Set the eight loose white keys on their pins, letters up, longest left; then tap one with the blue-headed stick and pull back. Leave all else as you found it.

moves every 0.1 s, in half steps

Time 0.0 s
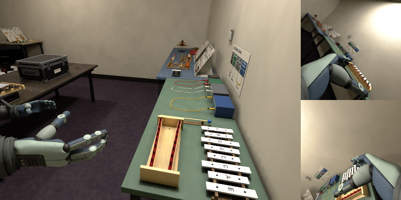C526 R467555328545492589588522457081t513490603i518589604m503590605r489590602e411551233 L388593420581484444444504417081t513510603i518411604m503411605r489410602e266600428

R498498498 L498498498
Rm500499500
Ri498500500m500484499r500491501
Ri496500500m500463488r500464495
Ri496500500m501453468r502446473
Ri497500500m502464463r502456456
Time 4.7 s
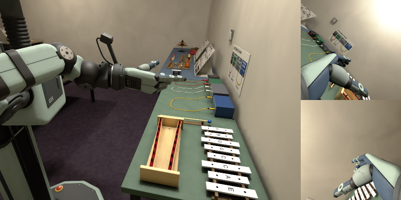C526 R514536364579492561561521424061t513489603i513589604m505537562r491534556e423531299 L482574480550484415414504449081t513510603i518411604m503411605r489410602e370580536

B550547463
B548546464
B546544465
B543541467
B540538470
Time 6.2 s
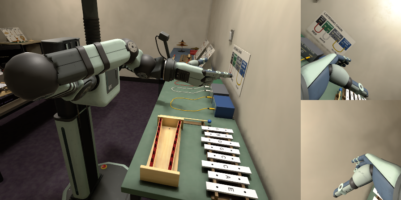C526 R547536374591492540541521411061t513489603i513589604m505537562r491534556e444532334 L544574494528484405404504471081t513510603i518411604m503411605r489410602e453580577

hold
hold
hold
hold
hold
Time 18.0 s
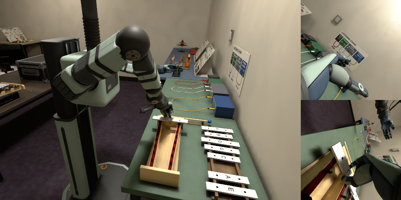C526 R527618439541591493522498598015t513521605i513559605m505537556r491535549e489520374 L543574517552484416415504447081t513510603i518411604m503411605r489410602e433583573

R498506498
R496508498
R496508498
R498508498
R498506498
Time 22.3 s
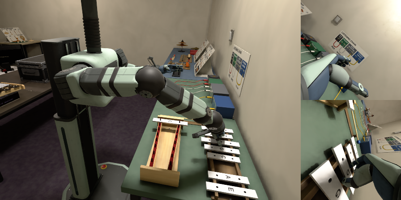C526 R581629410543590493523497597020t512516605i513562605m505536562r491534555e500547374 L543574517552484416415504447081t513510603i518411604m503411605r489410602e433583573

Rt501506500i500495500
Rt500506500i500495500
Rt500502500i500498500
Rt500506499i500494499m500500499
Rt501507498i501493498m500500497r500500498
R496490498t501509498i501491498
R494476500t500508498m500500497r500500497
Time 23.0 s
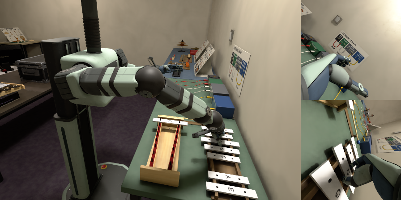C526 R581629410543590493523497597015t513520605i513559605m505536560r491534554e500547374 L543574517552484416415504447081t513510603i518411604m503411605r489410602e433583573

R486454503m500500497
R474432506r500500498e479446483
R455426511
R433440519500498500500m500501498r500501498
R417462524
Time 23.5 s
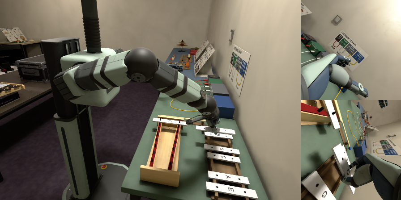C526 R572613413543590493522497597015t513520605i513559605m505537556r491534551e493532370 L543574517552484416415504447081t513510603i518411604m503411605r489410602e433583573

R410482528
R406496530500498500500
R406500530r500501499e471472484
R406500530e473478486
R406500530500498500500e477480492
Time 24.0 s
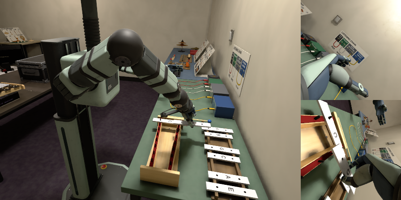C526 R550611421544590493522497598015t513520605i513559605m505537555r491535549e484521365 L543574517552484416415504447081t513510603i518411604m503411605r489410602e433583573

R408500530e482480495
R410504530e486484499
R426508525e494492500
R449512515
R472512508500498500500
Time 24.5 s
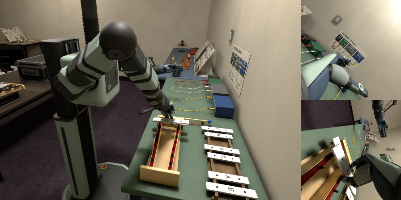C526 R527612429544590494521497598015t513520605i513559605m505537555r491536549e481518364 L543573517552484416415504447081t513510603i518411604m503411605r489410602e433583573

R488508503
hold
hold
hold
R498500498500500502500
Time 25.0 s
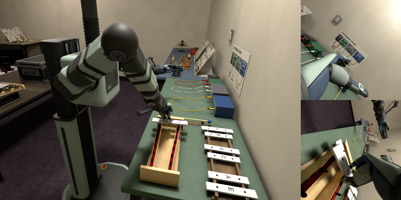C526 R525614430544590494520497598015t513520605i513559605m505537555r491536549e482519365 L543574517552484416415504447081t513510603i518411604m503411605r489410602e433583573

R498504498
R498506500500500502500
R498506500500500502500
R498506500
R498508498
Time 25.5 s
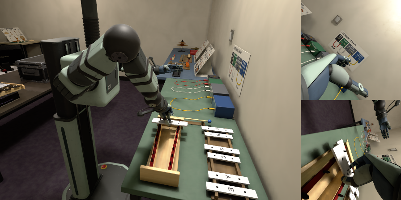C526 R525616430542591494520497598015t513520605i513559605m505537555r491536549e483519365 L543574517552484416415504447081t513510603i518411604m503411605r489410602e433583573

R498508498
R498508498
R498510498
R498510498
R498508500
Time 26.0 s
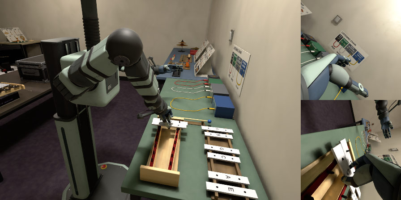C526 R525619430542591494520497598015t513520605i513559605m505537555r491536549e485522365 L543574517552484416415504447081t513510603i518411604m503411605r489410602e433583573

R498508500
hold
hold
hold
R498500498t500504499i500496499
R498496496t500499500i500499500
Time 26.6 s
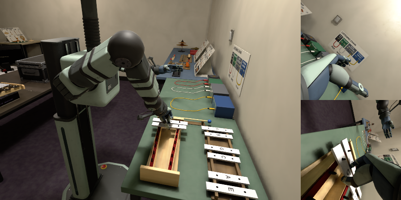C526 R525620430542591494520497598015t512520605i513558605m505537555r491536549e485523365 L543574517552484416415504447081t513510603i518411604m503411605r489410602e433583573

R498482494i500501500
R501466488
R517462461t500499500i500501500
R531468432t500497500i500503500m500500502r500499502
R542480413500500502500m500499504r500499504
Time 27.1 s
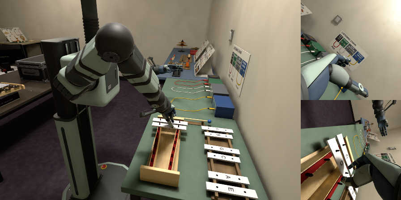C526 R529613422542590494520497598018t512518605i513560606m505537556r491535549e478519360 L543574518552484416415504447081t513510603i518411604m503411605r489410602e433583573

R548492405m500500505r500499504
R548500405m500500505r500499504
R548500405m500500503e482524465
R546500405r500500502
R546498405m500500501
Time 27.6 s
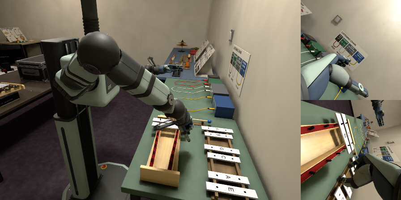C526 R542612397542591494520497598021t512516605i513562605m505537562r491534555e472523350 L543574517552484416415504447081t513510603i518411604m503411605r489410602e433583573

R548498407
R548498409
R548500407500500500500
R548500407
R548502409
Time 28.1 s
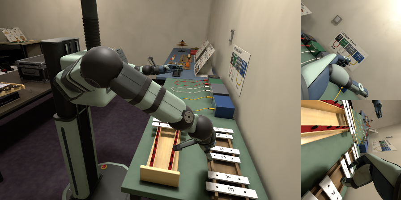C526 R556612371541591494519497598021t512516605i513562605m505537562r491534555e475531348 L543574517552484416415504447081t513510603i518411604m503411605r489410602e433583573

R548506411
R543526419500500498500
R537544431
R525548452
R512538473500500500500
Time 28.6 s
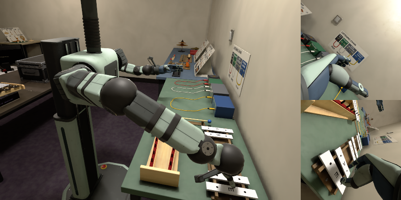C526 R567621351542591494519497598021t512516605i513562605m505537562r491534555e483549349 L543574517552484416415504447081t513510603i518411604m503411605r489410602e433583573

R503518490
R500504498500500498500
hold
hold
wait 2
R496508500
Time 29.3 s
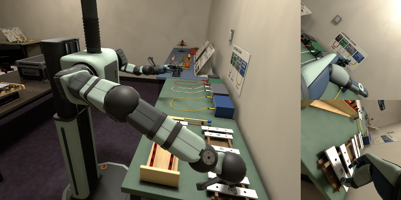C526 R568624349542591494519497598021t512516605i513562605m505537562r491534555e484553349 L543574517552484416415504447081t513510603i518411604m503411605r489410602e433583573

R494516500
R494520498
R496518500
R498514500
R498508500
